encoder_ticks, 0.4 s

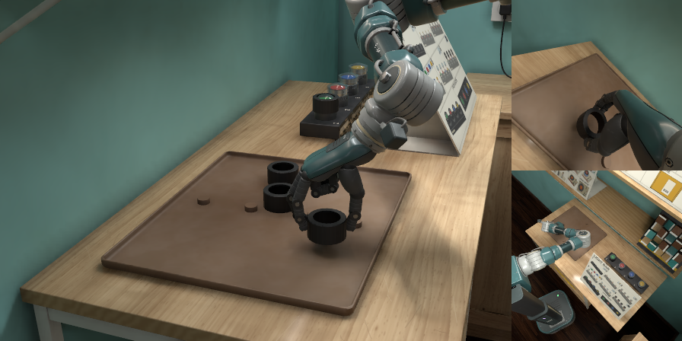R joints 28 74 -49 117 31 -89 105, 444 -392 49, 1 -1 -100, 47 -88 1, 51, tips 15 13 124, 24 80 126, 7 78 125, -10 41 58, -22 41 52. Torso joints 777. Base. Camera 1167 64 494, -71 -58 -39, -62 78 -3
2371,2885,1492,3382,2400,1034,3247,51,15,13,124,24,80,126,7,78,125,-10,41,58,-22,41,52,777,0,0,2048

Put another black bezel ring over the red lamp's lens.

2346,3051,1542,3455,2538,1014,3358,36,16,35,120,23,67,124,6,67,123,-10,44,55,-21,41,52,777,0,0,2048
